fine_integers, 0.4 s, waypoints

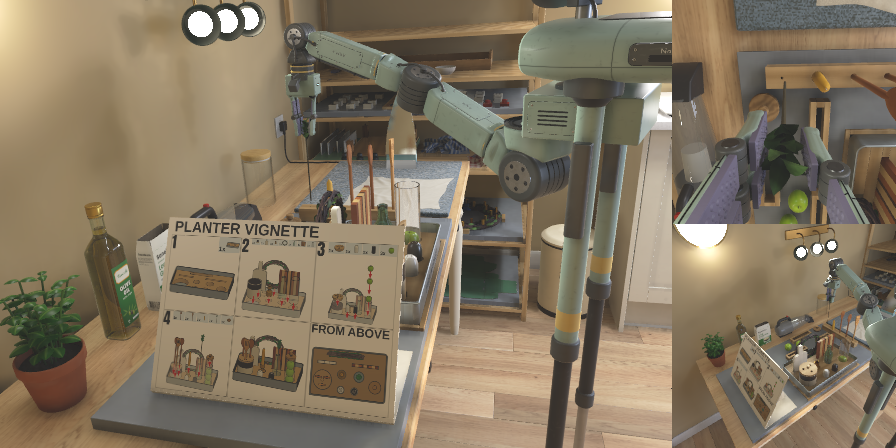R 883 -62 299, 2 3 -100, -95 -31 -3, 25. Base. Camera -116 1152 625, 56 -74 -37, -81 -58 -7
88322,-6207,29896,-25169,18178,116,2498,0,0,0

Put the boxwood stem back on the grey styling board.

88763,-6138,28896,-25157,18240,59,1274,-2,7,1
